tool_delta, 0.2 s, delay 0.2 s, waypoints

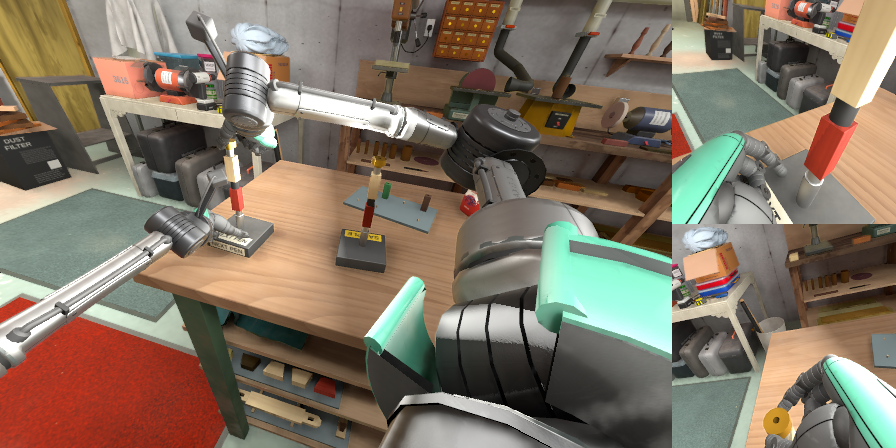R -196 162 501, -68 64 35, 46 2 89, 11, tips 15 29 124, 16 66 125, 6 45 63, -10 43 56, -22 42 51. L -213 364 486, 42 69 59, 81 0 -59, 38, tips 17 -10 125, 16 -82 125, 6 -43 73, -10 -41 64, -21 -39 58. Base. Head -52 30. Camera 1321, 5 56 83, 100 -9 0

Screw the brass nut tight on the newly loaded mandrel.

R500501501488499510489t504521493i503480493m500499501r500500500l501499501 L497499502501499499502t498500500i499498500m500500499r501500499l500500499 B500500500 E500500
